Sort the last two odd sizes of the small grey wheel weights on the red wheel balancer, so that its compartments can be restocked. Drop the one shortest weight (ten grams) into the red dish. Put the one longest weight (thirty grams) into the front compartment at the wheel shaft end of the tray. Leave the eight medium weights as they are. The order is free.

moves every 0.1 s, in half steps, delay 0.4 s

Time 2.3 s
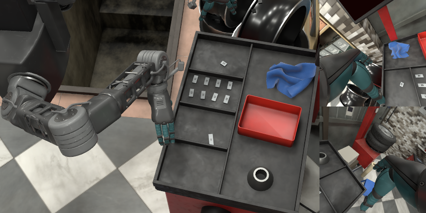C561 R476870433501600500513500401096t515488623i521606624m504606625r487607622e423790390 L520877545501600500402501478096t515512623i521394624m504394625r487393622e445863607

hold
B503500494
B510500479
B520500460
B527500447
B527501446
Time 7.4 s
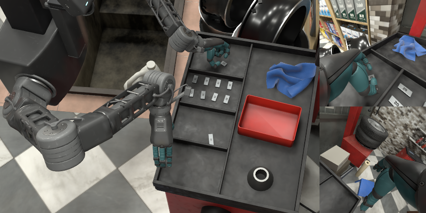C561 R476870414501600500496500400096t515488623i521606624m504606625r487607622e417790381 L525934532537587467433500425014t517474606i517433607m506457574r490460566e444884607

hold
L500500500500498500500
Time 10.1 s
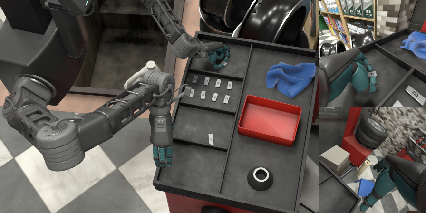C561 R476870414501600500496500400096t515488623i521606624m504606625r487607622e417790381 L527942534541586470441500419007t517469606i518437608m506457574r490460566e443889603

Li501504498m500500497r500500497
Lt500497499i501504499m500500497r500500497
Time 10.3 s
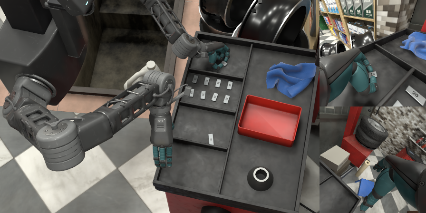C561 R476870414501600500496500400096t515488623i521606624m504606625r487607622e417790381 L527942534541586470441500419006t517469607i518440608m506457574r490460566e443889603

L502502499t499499499i500503499m500500497r500500497
Lm500500497r500500497
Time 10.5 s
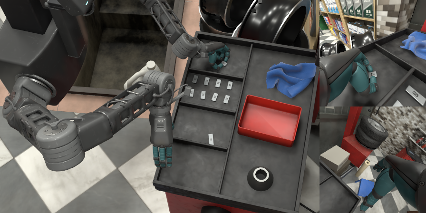C561 R476870414501600500496500400096t515488623i521606624m504606625r487607622e417790381 L527942534540586470441500419006t518469606i518439607m506457573r490460565e443889603

Lt499498499i500504499m500500497r500499498
Lt500497499m500500497r500499498
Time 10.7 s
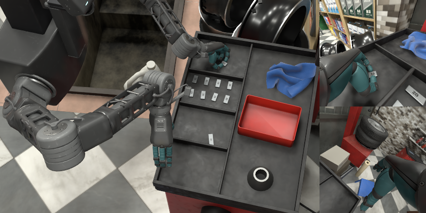C561 R476870414501600500496500400096t515488623i521606624m504606625r487607622e417790381 L527942534541586470441500419005t518468606i518439607m506457571r490460563e443889603

Li501505498m500500497r500499498
Lt500496498i501506498r500499498
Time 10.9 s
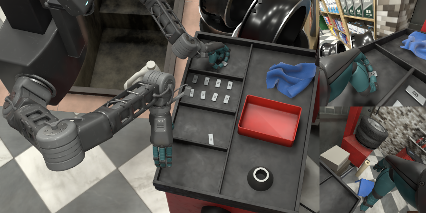C561 R476870414501600500496500400096t515488623i521606624m504606625r487607622e417790381 L527942534541586470441500419005t518468606i518439607m506457569r490460561e443889603

Lt500495498i501507497m500499498r500499498
hold
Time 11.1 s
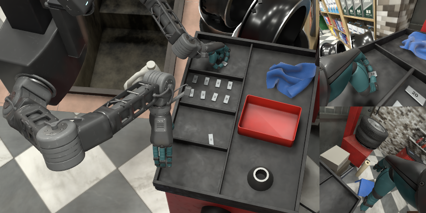C561 R476870414501600500496500400096t515488623i521606624m504606625r487607622e417790381 L527942534541586470441500419005t518468606i518439608m506457567r490459559e443889603

Lm500499498r500499499
L499500498t500495497
L499488498
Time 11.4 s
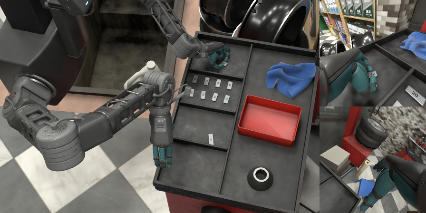C561 R476870414501600500496500400096t515488623i521606624m504606625r487607622e417790381 L527942534541586470441500419005t518468606i518439608m507456564r490458557e443889603

L503474493
L509454484498504497500t500498499i501505498
L515444472494508492500t500499499i501504498m500500501r500500501
L519444460489510484500m500500502r500501502
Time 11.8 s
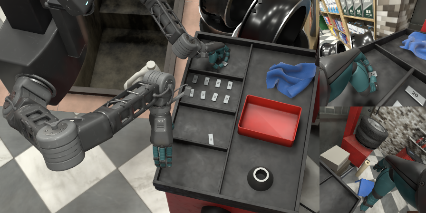C561 R476870414501600500496500400096t515488623i521606624m504606625r487607622e417790381 L527942534541586470441500419006t518468606i518439608m507455563r490457556e443889603

L524450447483514480500t499499499m500500503
L530452428485520481500e519506482
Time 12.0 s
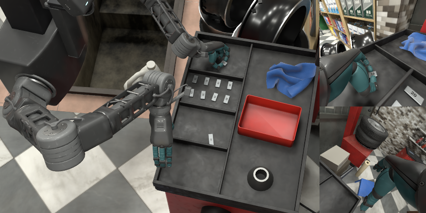C561 R476870414501600500496500400096t515488623i521606624m504606625r487607622e417790381 L527940534540587470441500419006t518468606i518439608m507455563r490457556e444888603

L538454415488524486500e533508467
L546460405493526493500e542510451
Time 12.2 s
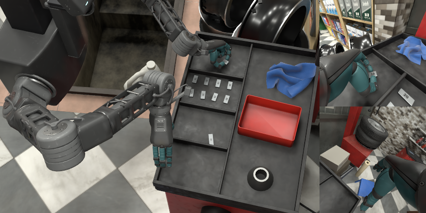C561 R476870414501600500496500400096t515488623i521606624m504606625r487607622e417790381 L529934531542585468439500421006t518468606i518439608m507455563r490457556e445888603

L547470399496528498500e546512441
L547478396499530498500t500498499m500501501r500500501e550508436
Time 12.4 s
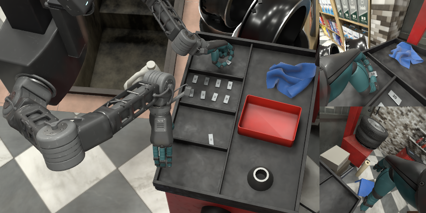C561 R476870414501600500496500400096t515488623i521606624m504606625r487607622e417790381 L531929526546580462436500423006t518468606i518439608m506455565r490458558e445888602

L547486396503532500500i501505498m500501500
L547494396505532504500t500497498m500500499r500500499
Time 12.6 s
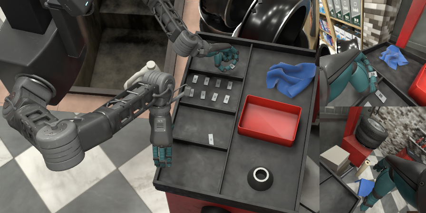C561 R476870414501600500496500400096t515488623i521606624m504606625r487607622e417790381 L535924517546576455430500429006t518468606i518439608m506455566r490458558e448889599

L547502399512530506500t500496498i501506497m500499498r500499498
L542512407520526511500m500499498r500499498
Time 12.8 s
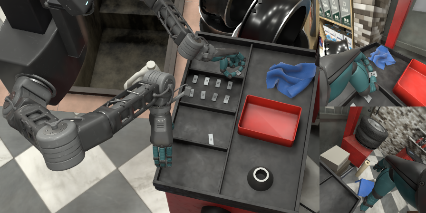C561 R476870414501600500496500400096t515488623i521606624m504606625r487607622e417790381 L539921507542575449423500436006t518468606i518439608m506455566r490458558e453890593

L538518418528522512500t500495497i501507496
L533528425531520513500m500500499r500500499
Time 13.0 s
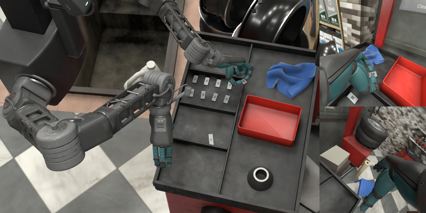C561 R476870414501600500496500400096t515488623i521606624m504606625r487607622e417790381 L544919496537575446417500444006t518468606i518439608m507456566r490458559e458891586

L529536433530518511500t500494497i501508496m500500499
L525546441526516509500e530474413
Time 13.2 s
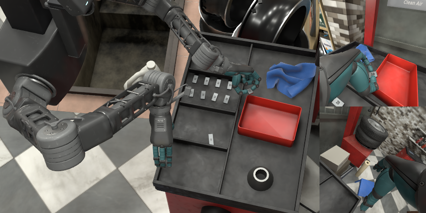C561 R476870414501600500496500400096t515488623i521606624m504606625r487607622e417790381 L548920486529578445411500454006t518468606i519439608m507455565r490458558e464891578

L518554453522512507500e519480426
L513554469514508502500
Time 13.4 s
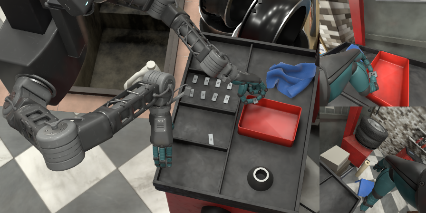C561 R476870414501600500496500400096t515488623i521606624m504606625r487607622e417790381 L552921477521584450408500461006t518468606i518439608m507455564r490457557e469889568

L507550483506504501500
L503538493
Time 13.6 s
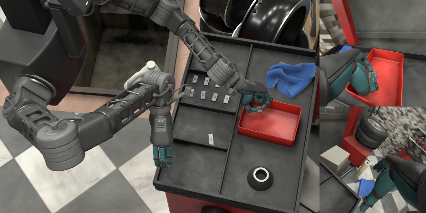C561 R476870414501600500496500400096t515488623i521606624m504606625r487607622e417790381 L555925471515590458406500467006t518468606i518439608m507455563r490457556e473887558

L502526499500500500500t500496498i501506497
L500512500t500498499i501505498m500500501r500500501
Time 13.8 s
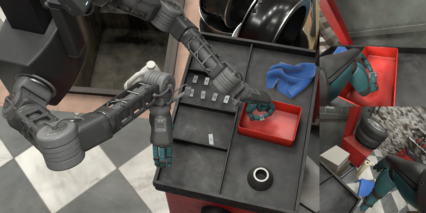C561 R476870414501600500496500400096t515488623i521606624m504606625r487607622e417790381 L557931466510593465404500471006t518468606i518439608m507455563r490457556e475884550

Lm500501502r500501502
L500500500
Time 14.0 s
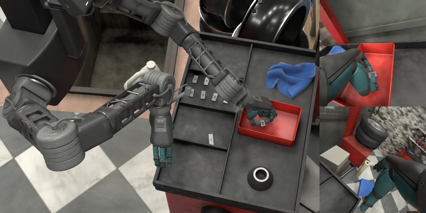C561 R476870414501600500496500400096t515488623i521606624m504606625r487607622e417790381 L558936464509594467404500473006t518468606i518439608m507455563r490457556e475884546

Lm500500502
Li501504498m500500501r500500501
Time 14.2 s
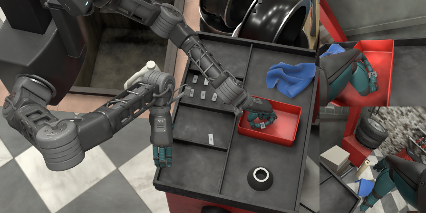C561 R476870414501600500496500400096t515488623i521606624m504606625r487607622e417790381 L558939464509594467404500473006t518468606i518439608m507455563r490457556e474885545

Lt500499499i500502499
Lt500501500i500499500m500500499r500500499
